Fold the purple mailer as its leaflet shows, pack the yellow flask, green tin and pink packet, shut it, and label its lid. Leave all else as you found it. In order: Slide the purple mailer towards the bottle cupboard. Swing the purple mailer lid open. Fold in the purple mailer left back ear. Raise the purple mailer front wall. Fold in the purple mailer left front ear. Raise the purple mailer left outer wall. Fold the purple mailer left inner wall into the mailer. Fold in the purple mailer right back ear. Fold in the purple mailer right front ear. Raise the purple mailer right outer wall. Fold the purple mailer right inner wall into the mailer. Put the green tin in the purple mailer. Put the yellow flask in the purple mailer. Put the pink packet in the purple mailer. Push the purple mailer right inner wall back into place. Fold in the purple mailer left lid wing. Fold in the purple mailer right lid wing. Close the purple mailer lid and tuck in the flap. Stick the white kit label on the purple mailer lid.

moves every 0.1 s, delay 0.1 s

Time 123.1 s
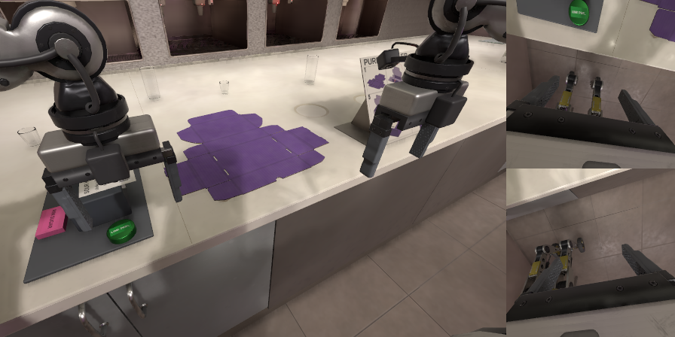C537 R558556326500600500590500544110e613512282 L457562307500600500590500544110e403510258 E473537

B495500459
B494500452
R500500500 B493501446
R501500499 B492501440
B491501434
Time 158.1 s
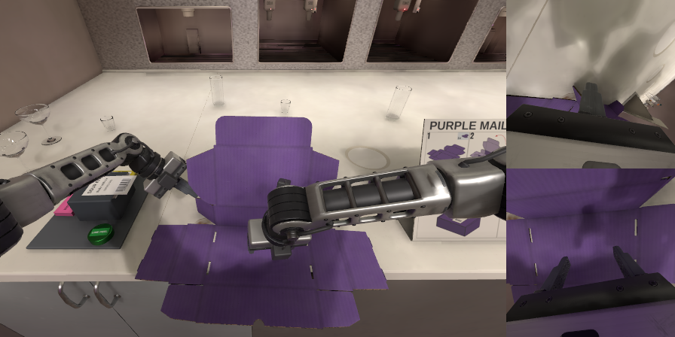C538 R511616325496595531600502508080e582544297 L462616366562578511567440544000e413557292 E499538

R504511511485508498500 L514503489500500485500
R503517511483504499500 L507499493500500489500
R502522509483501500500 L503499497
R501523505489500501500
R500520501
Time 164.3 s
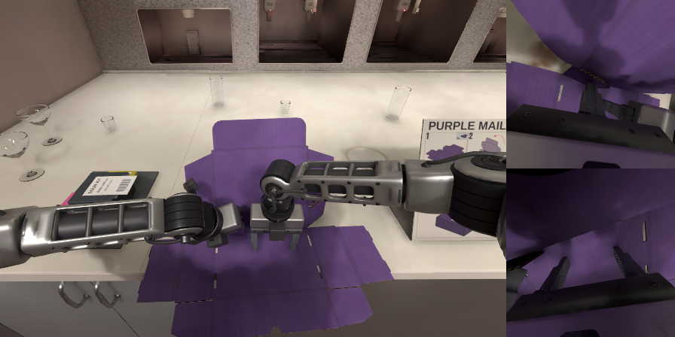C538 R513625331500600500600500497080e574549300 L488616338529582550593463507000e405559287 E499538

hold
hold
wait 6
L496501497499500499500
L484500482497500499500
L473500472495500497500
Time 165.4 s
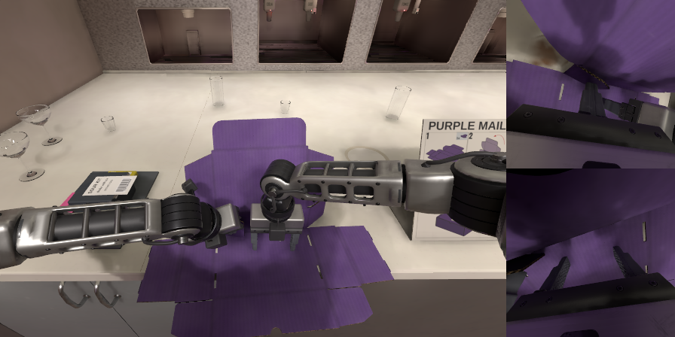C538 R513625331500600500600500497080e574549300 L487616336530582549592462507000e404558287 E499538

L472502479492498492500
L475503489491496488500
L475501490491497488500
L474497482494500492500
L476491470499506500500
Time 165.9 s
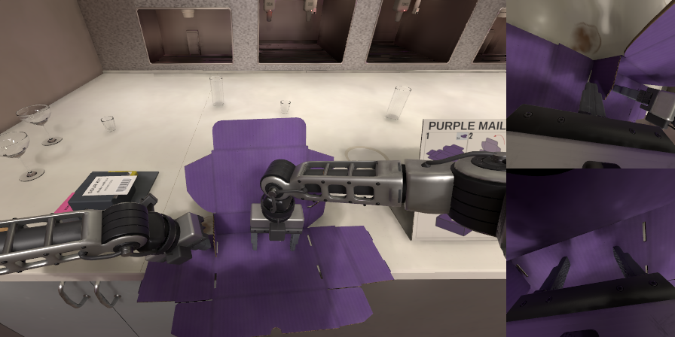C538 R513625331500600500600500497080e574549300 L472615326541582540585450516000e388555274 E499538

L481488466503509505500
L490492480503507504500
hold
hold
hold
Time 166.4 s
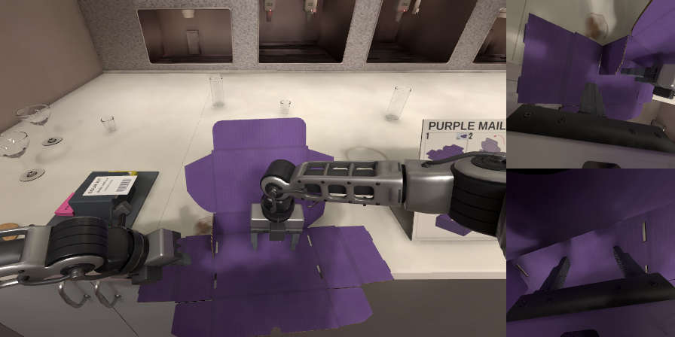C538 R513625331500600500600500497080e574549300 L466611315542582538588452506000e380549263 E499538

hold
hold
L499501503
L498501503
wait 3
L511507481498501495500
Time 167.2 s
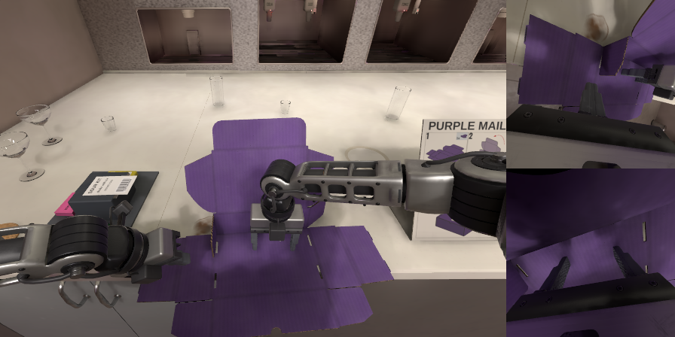C538 R513625331500600500600500497080e574549300 L465611315542582538588453506000e380549263 E499538

L522512461497503489500
L527514451497504486500
L527514452497504486500
L527514452496504486500e499515485
L526513453496504487500e501519483
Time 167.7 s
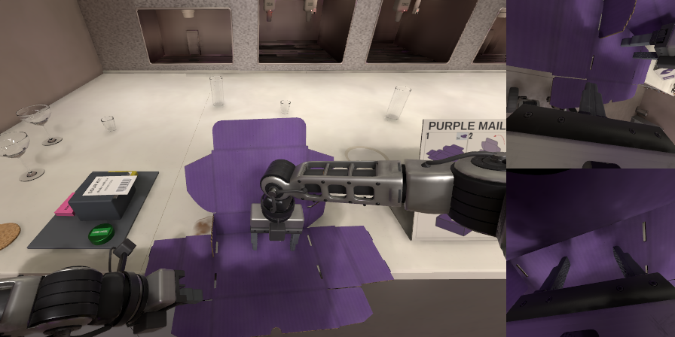C538 R513625331500600500600500497080e574549300 L476616296558575533578438505000e378555257 E499538

L523515461498503489500e504526479
L520518471499502492500e507531475
L515524487500499497500e512537471
L511529502502496502500e519541467
L506525511504494504500e523541458
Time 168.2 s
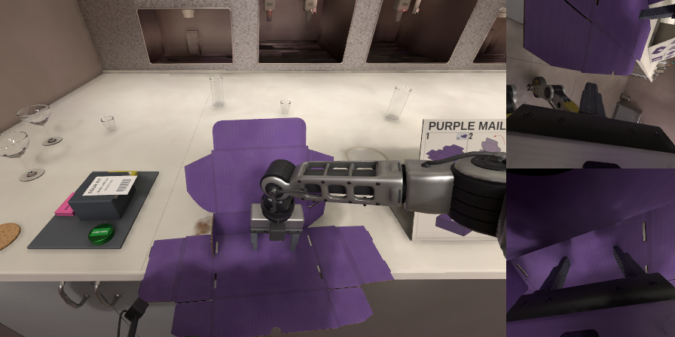C538 R513625331500600500600500497080e574549300 L487625277570565528567426504000e381570245 E499538

L503516514506493504500e527538447
L498509512506493504500e531532442
L496497509504494504500e529522450
L497485507502497505500e522514469
L498478506499502507500e510509499
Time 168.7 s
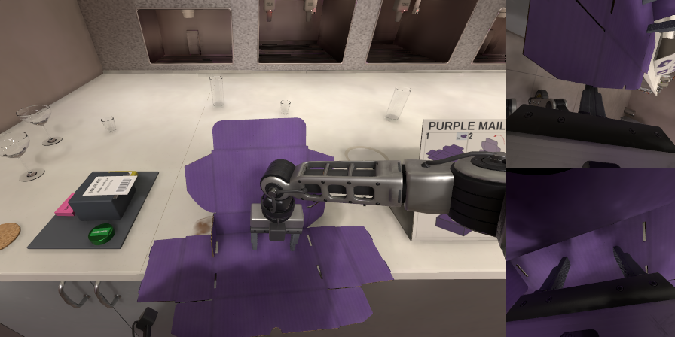C538 R513625331500600500600500497080e574549300 L488632282562567542571430505000e395587219 E499538

L498477507495506508500e502506524
L499480509491508508500
L500484511489507509500
L502487512490504513500
L503488514494501516500
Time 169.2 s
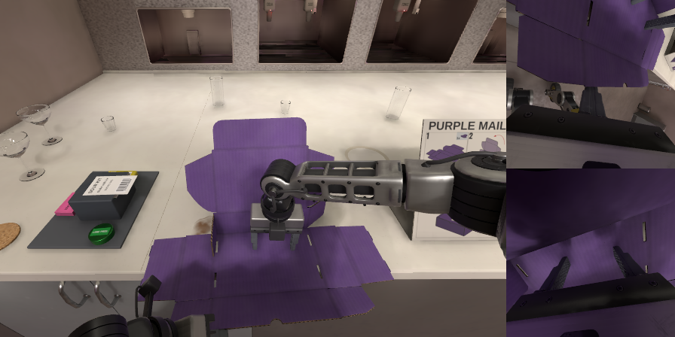C538 R513625331500600500600500497080e574549300 L487622284554580527582443505000e399591230 E499538

L503488517499498517500
L502487520504496517500
L501486525508496515500e523500541
L501486529509498513500e515492543
L502487530505499510500e511487543
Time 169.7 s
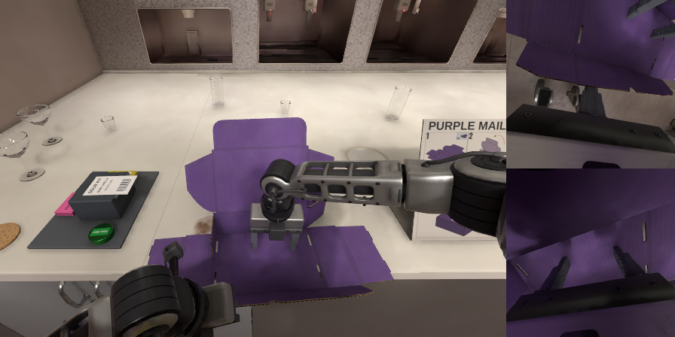C538 R513625331500600500600500497080e574549300 L488615291528592528595469508000e413596250 E499538

L503490530501500507500e508483541
L504495531e501480536
L503503532e495479529
L501512528e492482520
L499517524e492487512
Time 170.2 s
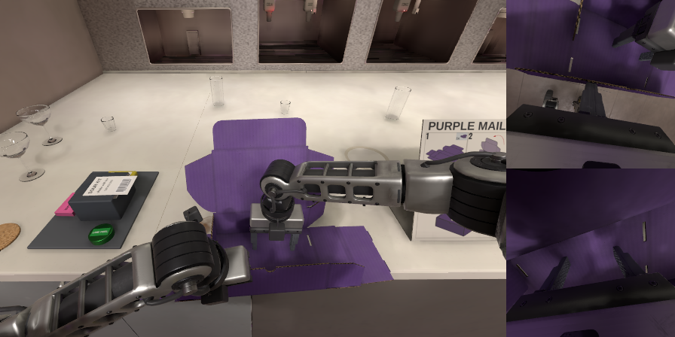C538 R513625331500600500600500497080e574549300 L490611305518593532597479507000e416588269 E499538

L499518519e495493505
L499517516
L498517515
L498519516
L498517514500499501500
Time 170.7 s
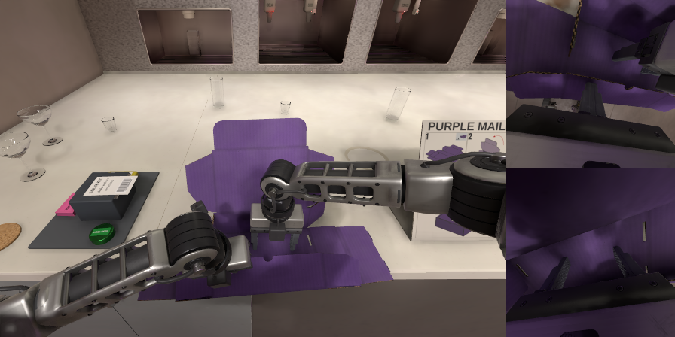C538 R513626332500600501600500497080e574550300 L490617313519593533597478507000e414585273 E499538

L498514512
hold
hold
hold
hold
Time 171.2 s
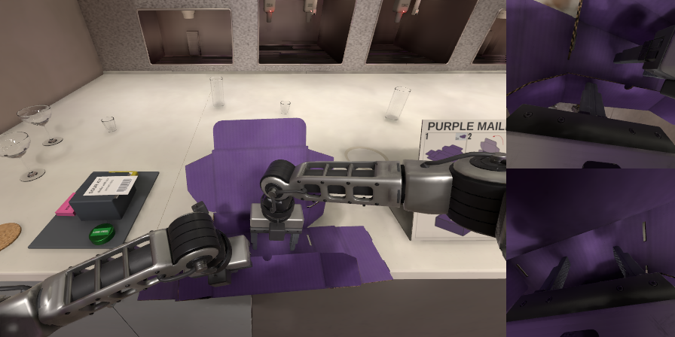C538 R513626332500600501600500497080e574549300 L489619314518593533597479507000e414585273 E499538

hold
hold
hold
hold
hold
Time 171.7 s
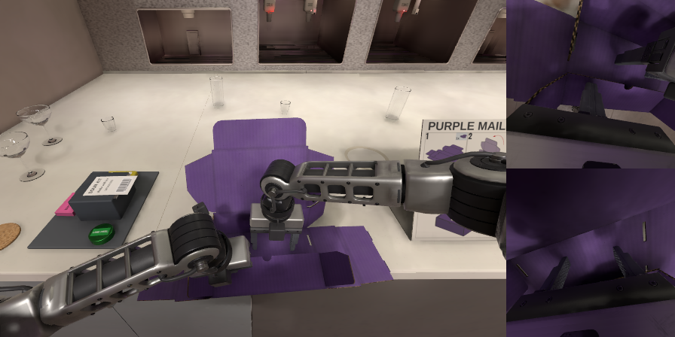C538 R513625331500600501600500497080e574549300 L489620315518593532597479507000e414585273 E499538

hold
hold
hold
hold
hold
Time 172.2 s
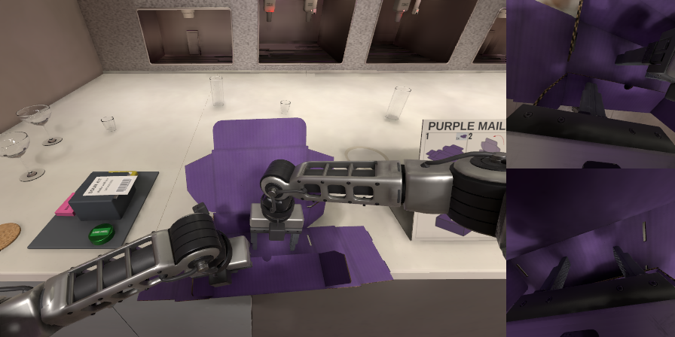C538 R513625331500600500600500497080e574549300 L489620315518593532597479507000e414585272 E499538

hold
hold
hold
hold
hold
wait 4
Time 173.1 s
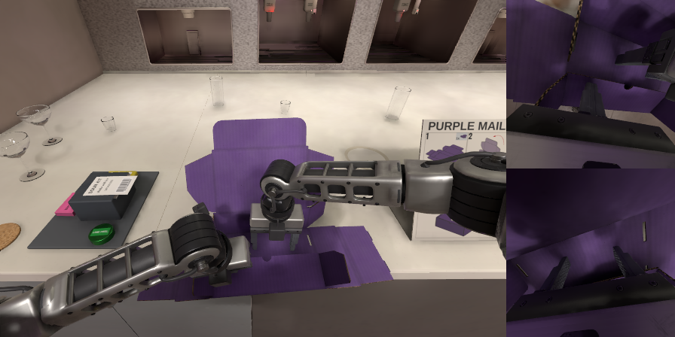C538 R513625331500600500600500497080e574549300 L489620315518593532597479507000e414585272 E499538

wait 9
L499502505
L500497498
L501491488
L500486477
L499484470e494497499
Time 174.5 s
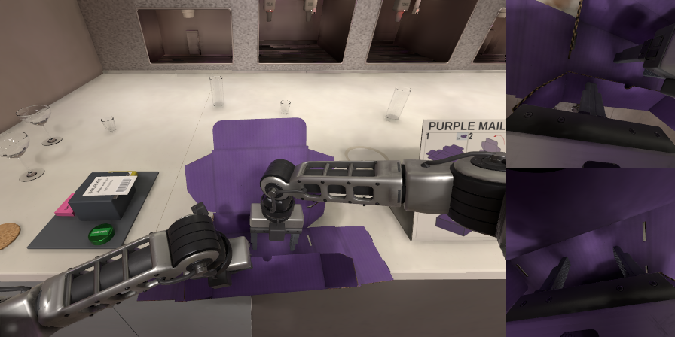C538 R513625331500600500600500497080e574549300 L490618312518593533597479507000e414585272 E499538

L496489468e491494500
L494497468e488493500
L495506466498500499500e488495497
L496511466496500497500e487500489
L490512477495501492500e472495478
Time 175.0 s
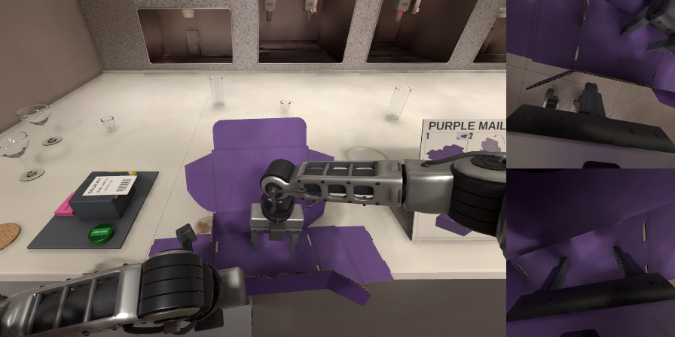C538 R513625331500600500600500497080e574549300 L488613294518593533597478508000e409582271 E499538

L482509491495503487500e456484469
L477507499496504484500e449474463
L476506500496504483500e453469460
L476505500496504483500e458464462
L478504501497504484500e467464469
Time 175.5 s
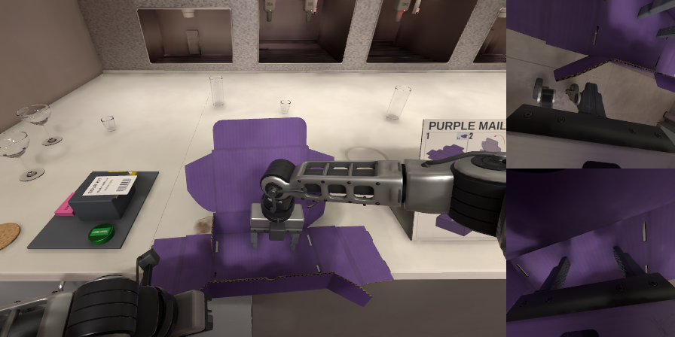C538 R513625331500600500600500497080e574549300 L479618287540588524590458506000e387573255 E499538

L486502503498502490500
hold
L500500502500500499500
L500501502
hold
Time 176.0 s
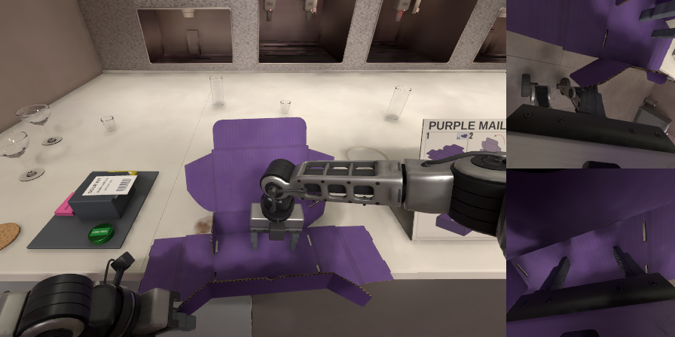C538 R513625331500600500600500497080e574549300 L472618288554582520583444504000e378563247 E499538

L499502503500500501500
L494505509504497503500
L488509516508494505500
L485506520509493506500
L486501522507493506500
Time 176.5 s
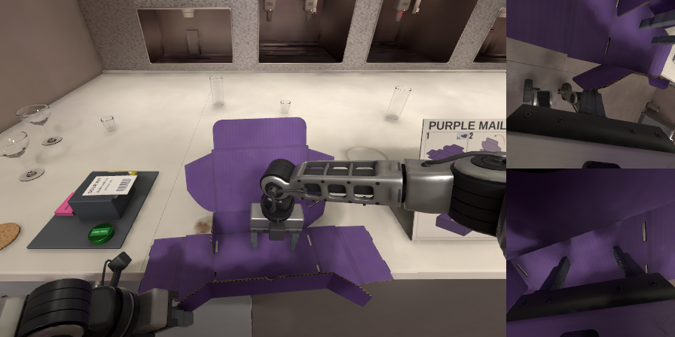C538 R513625331500600500600500497080e574549300 L470620291550582527585447504000e378564246 E499538

L489500524504495504500
L493501525502498502500
L498501524501499501500
L502500524
L505499523
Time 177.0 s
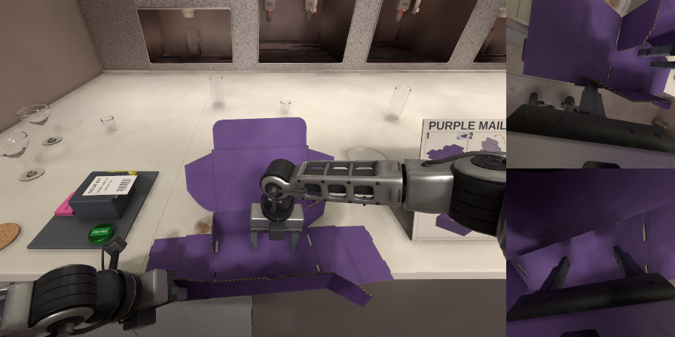C538 R513625331500600500600500497080e574549300 L465620302542583537588452506000e379565248 E499538

L509497522
L515494520
L521491517501500500500
L526491512
L529493506
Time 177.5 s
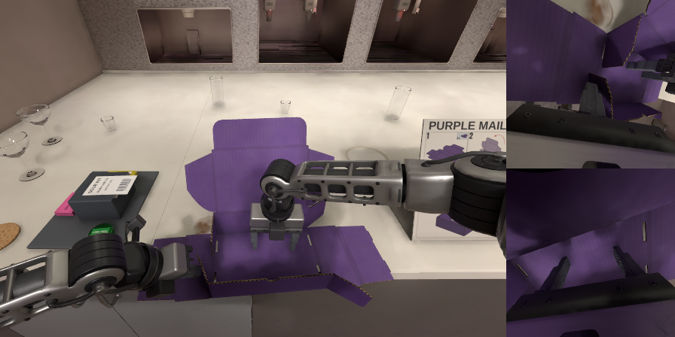C538 R513625331500600500600500497080e574549300 L472617312542583538588453506000e386570257 E499538

L530495499
L529498492
L527502485
L522504481
L513504487
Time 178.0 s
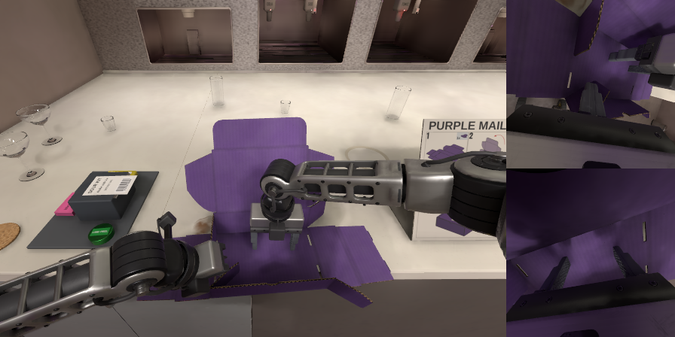C538 R513625331500600500600500497080e574549300 L487615310542582538588453506000e397579264 E499538

hold
hold
hold
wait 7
L497501504
L483499515
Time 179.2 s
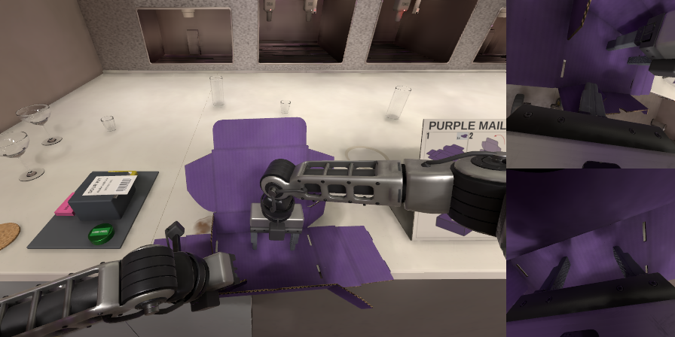C538 R513625331500600500600500497080e574549300 L490616306542582538588452506000e399581264 E499538

L468498525499500500500
L459500515498501500500
L460503495495502501500
L475501471490505501500
L493498455487507502500
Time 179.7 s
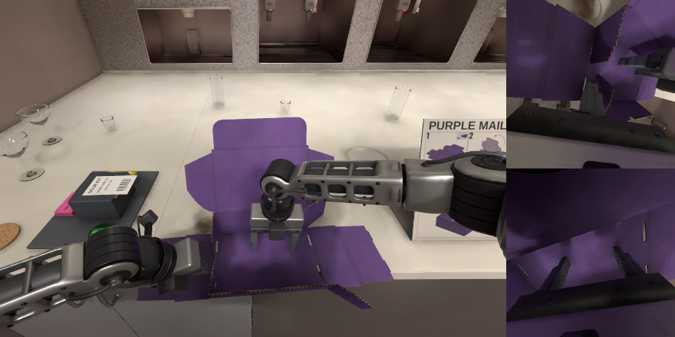C538 R513625331500600500600500497080e574549300 L475615310542584535588453506000e387571259 E499538

L508498454489505505500
L518499464493502509500
L526501482500499512500
L529501499507496513500
L522499511508496511500
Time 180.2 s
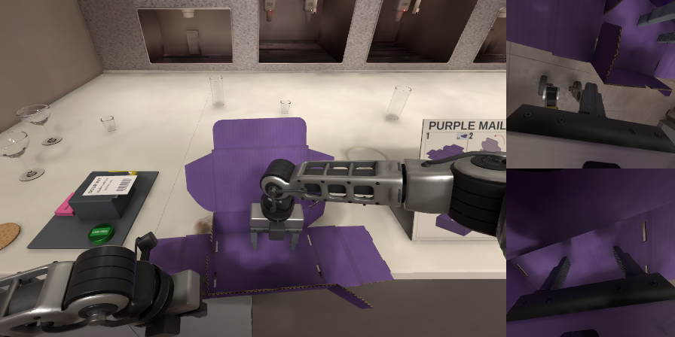C538 R513625331500600500600500497080e574549300 L479614291533592521594465507000e391574262 E499538

L510496519506498508500
L500495523504499506500
L497496521503500504500
L495499508
L492502494500500499500
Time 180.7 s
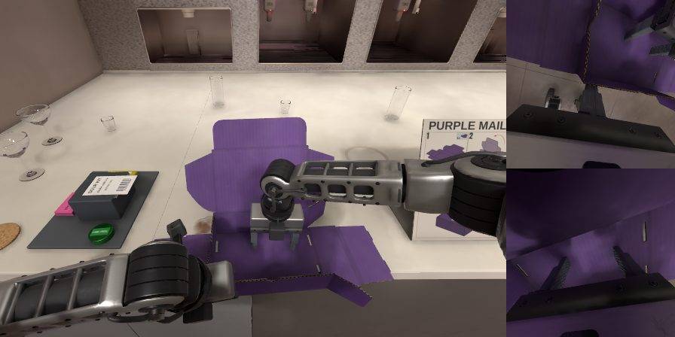C538 R513625331500600500600500497080e574549300 L484612299518593532597478507000e404578273 E499538

L487504488496501495500
L481504489492502492500
L473503493491503489500
L467503498492503486500
L464502505498501484500
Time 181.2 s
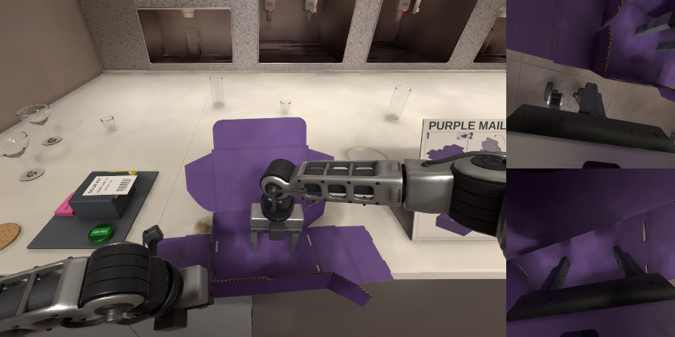C538 R513625331500600500600500497080e574549300 L475613294529593524595469507000e390572263 E499538

L465501510503499484500
L477500508504499490500
L492500505502499496500
hold
L500501502
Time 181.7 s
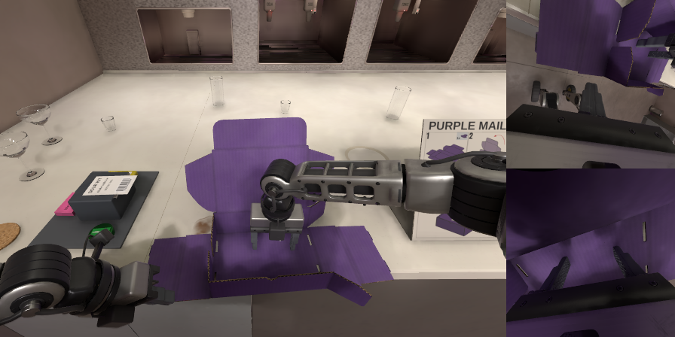C538 R513625331500600500600500497080e574549300 L462613296547585525586450506000e375556246 E499538

L500502502500499499500
L500508501504495496500
L500514500509491493500
L500517499511489491500
L500517500511489491500
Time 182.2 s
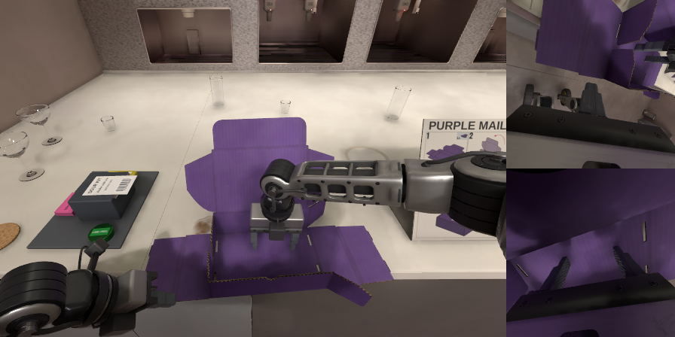C538 R513625331500600500600500497080e574549300 L462616296550580534583445509000e374556242 E499538

L501516501509492493500
L504513502506495495500e506519482
L504511504505496496500e512528472
L502512504505496496500e516532464
L500514504504495497500e519530464
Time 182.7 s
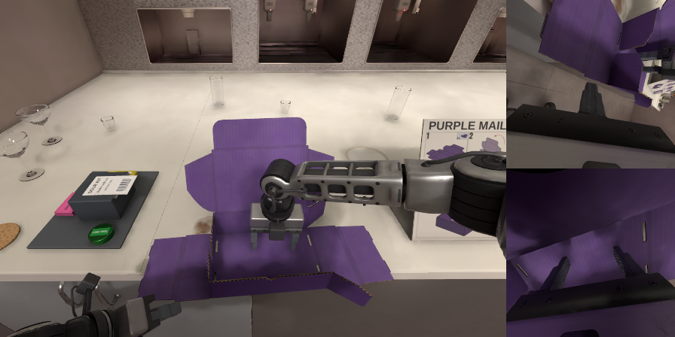C538 R513625331500600500600500497080e574549300 L463623296554567552574433510000e376564231 E499538

L502516511504494497500e523531472
L505516519505494496500e526532481
L503504518504496497500e518522489
L501489515e508510497
L500476510500501499500e499499501
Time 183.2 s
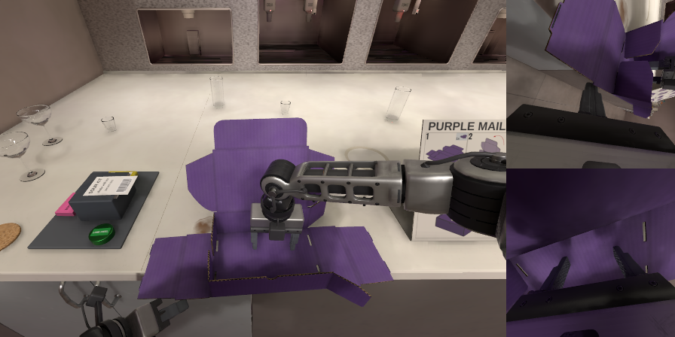C538 R513625332500600501600500496080e574549300 L464630301552559561568428511000e387579218 E499538

L501473507499503499500e494494506
L503474507497506497500e485484520
L506478507494510494500e478475534
L508483508492513493500e478471541
L509485508492515493500e484474539
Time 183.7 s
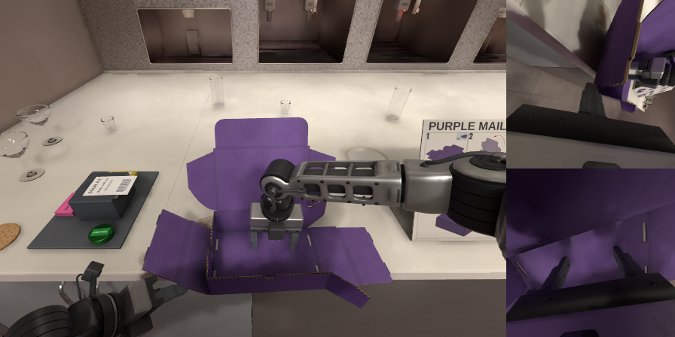C538 R513625332500600501600500496080e574549300 L466618304560559554566425509000e382573225 E499538

L506484511493513493500
L504482514494511493500
L499481520497507494500
L495481526499504496518
L494487533499501499500
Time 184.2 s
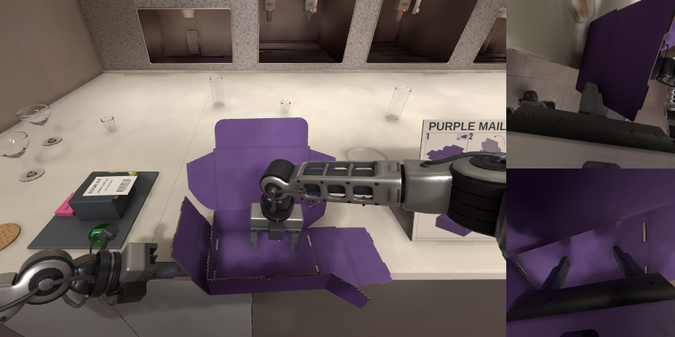C538 R513626332500600501600500496080e574549300 L468609310576556533558419504000e378566240 E499538

L497495537499500500519
L504501531499500502500
L511502523499500504500
L515501514499500505500
L517501506499501505506
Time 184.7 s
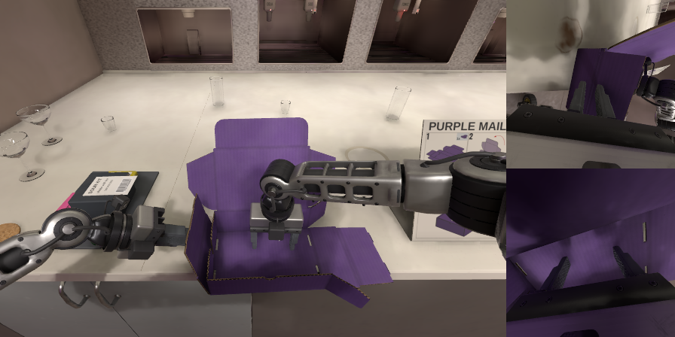C538 R513626332500600501600500496080e574549300 L469606325576558531559420504019e384571251 E499538

L518500503498501507500
L518501502497501509510
L516503502498501513500
L516504502499501516512
L513507502500499518500
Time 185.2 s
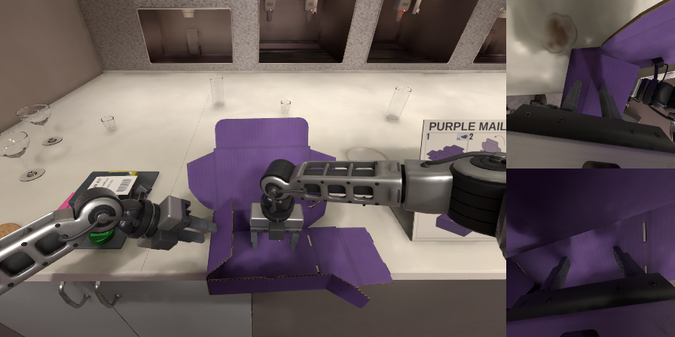C538 R513626332500600501600500496080e574549300 L477606327566570528572431506034e390573261 E499538

L511509501501498518507
L508511501502497518500
L506512501503497519500
L504512502505497519500
L503513502506497518493
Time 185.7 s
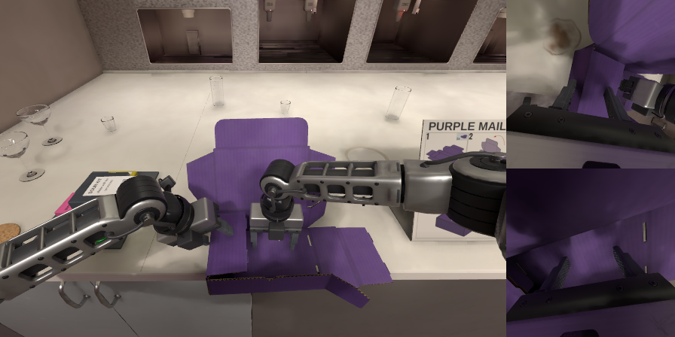C538 R513626332500600501600500496080e574549300 L481609327538586533590457507052e400574272 E499538

L501516502506497518500
L498519501506498518481
L496524501506499518500
L500528501506500516500
L498523500504500512500
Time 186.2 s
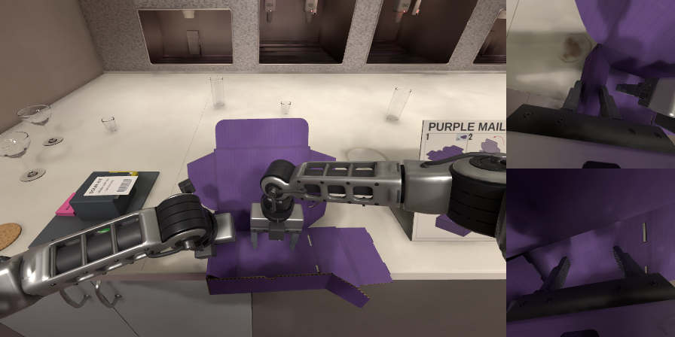C538 R513626332500600501600500496080e574549300 L480614328507588547599488507033e409576279 E499538

L495517499501500507468
L494510500
L499508499
L500507500
L500506500
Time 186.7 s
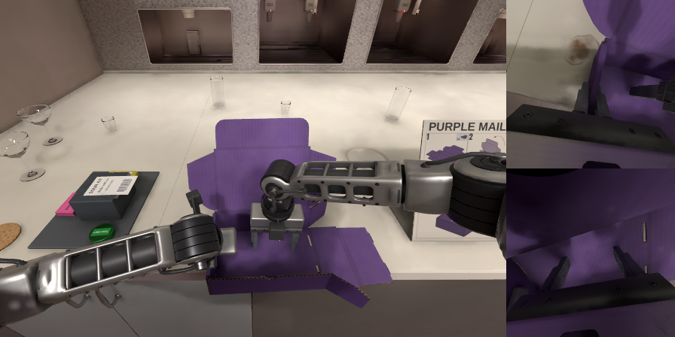C538 R513626332500600501600500496080e574549300 L477619328497586551600499507009e410576279 E499538

L500504500
L500502500
L500500500
L500499500
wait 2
L500502500499499500505
L500505500
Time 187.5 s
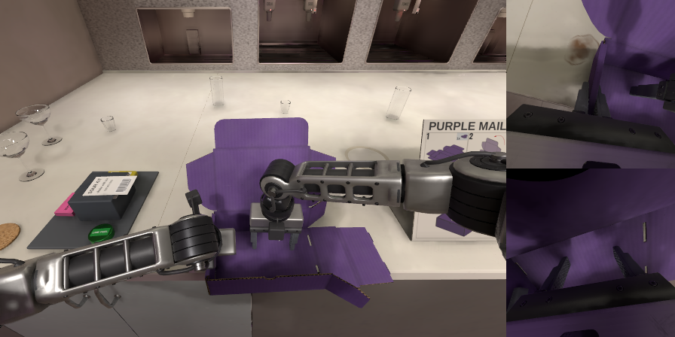C538 R513625331500600501600500496080e574549299 L477619327498586551600499506009e410576278 E499538

L500508500
L500511500
L500514500
L499517500
L499520500498499500505
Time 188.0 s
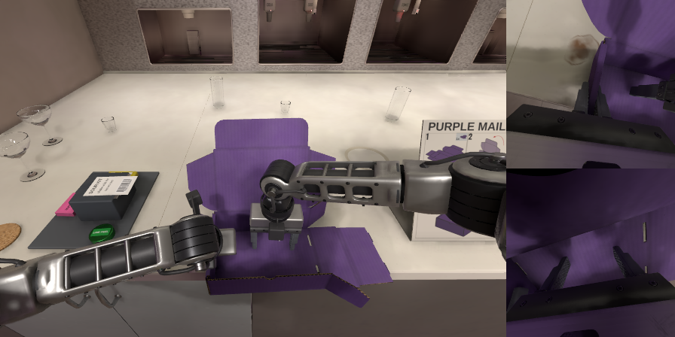C538 R513626332500600501600500496080e574550300 L477619328497586552600499506010e410576279 E499538

L499523500
L499523500498499501505
L500521500
L499518500
L499516500499499500514
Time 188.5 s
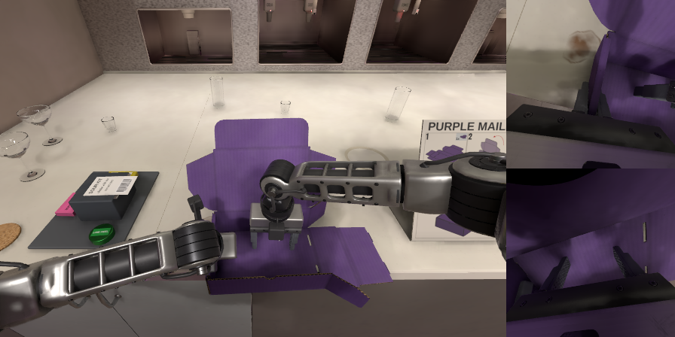C538 R513626332500600501600500496080e574549300 L477622328497586551600500506010e410577278 E499538

hold
L499513500
hold
hold
hold
